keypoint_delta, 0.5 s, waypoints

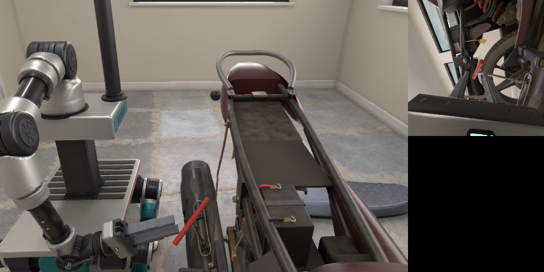R -84 573 653, 97 -22 13, 16 91 38, 42. Camera 1145, 0 43 90, 100 0 0

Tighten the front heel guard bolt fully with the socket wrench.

R484420484525579492483586505
